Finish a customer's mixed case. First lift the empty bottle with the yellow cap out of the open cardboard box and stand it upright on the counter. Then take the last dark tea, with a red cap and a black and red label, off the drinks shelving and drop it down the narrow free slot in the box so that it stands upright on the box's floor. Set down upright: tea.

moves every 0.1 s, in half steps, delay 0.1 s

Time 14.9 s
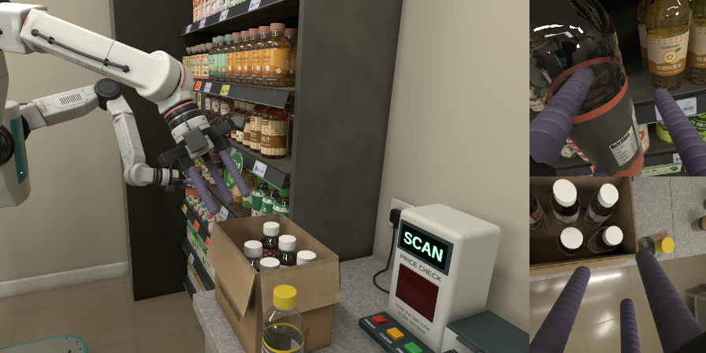C516 R486558413549585481580448470058e360481446 L437610620590518539540500408074e337527649

R464462585506500516500 L478466404500516500500
R466462587506500516500 L502462400500518500500
R466462589508500514500 L516460402500520500500
R464460589508500514500e497484546 L520458402500520500500
R462458589506500516500 L520456402500520500500
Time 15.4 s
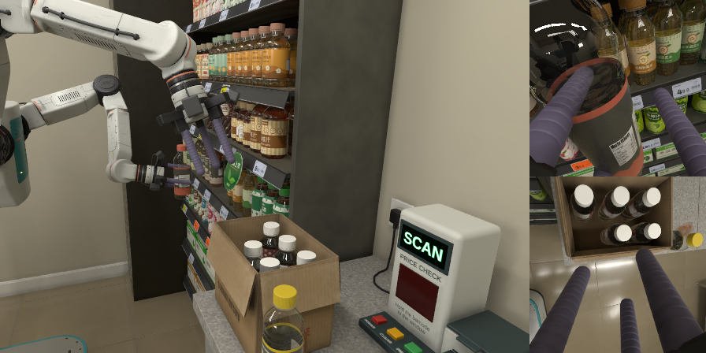C516 R477548436537592486586460467058e355473457 L433601595595518526526500403074e340522642

R464458589506500516500 L520456404500522500500
R466460589508500514500 L520456404500522498500
R464460589508498514500 L520458400500522500500
R464460589506498516500e505494544 L520456402500522500500e509474454
R464460589506500516500e509496548 L520456402498522500500e507474456
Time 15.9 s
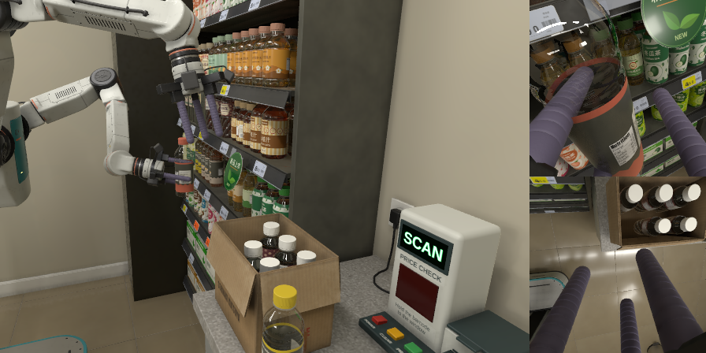C516 R467537461524597491590474466058e352469469 L440589567598517507507501400074e343515631

R464460591508500514500e509500544 L520458404498522500500e507480458
R464458589508500514500 L518458404500522500500e507484458
R464458589506500516500 L518456402500522500500e507486458
R466458587506500514500 L518456404500522500500e505486456
R466462585506498514500 L518458404500522500500e505490456
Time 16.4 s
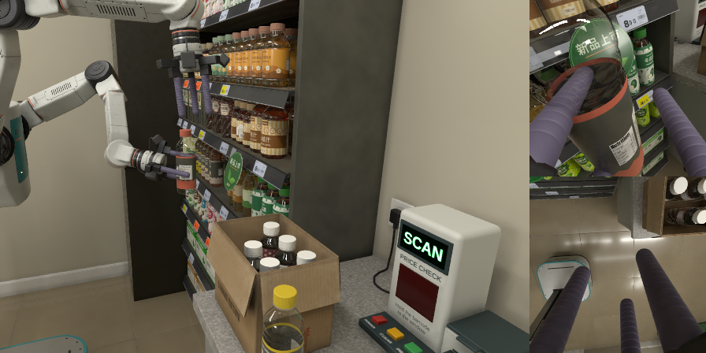C516 R458526484511599495593488465058e352467481 L446578540598517487487500401074e345509618

R468464577506500512500 L518456404500522500500e507492456
R475472561506500510500 L518456404500522500500e507494454
R481480540504500508500 L518458404500522500500e507498454
R490490520 L516458406498520500500e509506458
R496496508 L514460414498518500500e517524474
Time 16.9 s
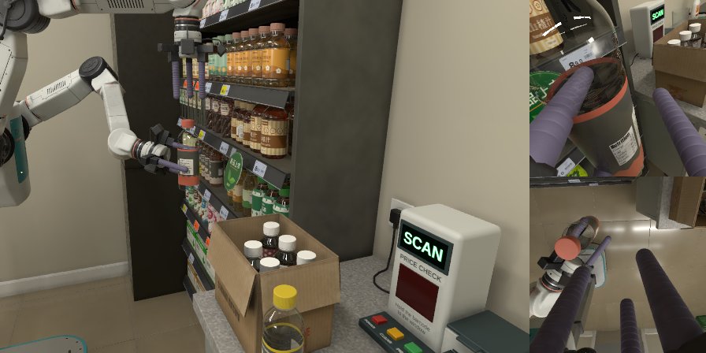C516 R451518502501600499593499464058e353468489 L453567513593518468468500405074e347507605

L511468434500516498500e516526484
L509478460500510498500e510516486
L502486482500506500500
hold
hold
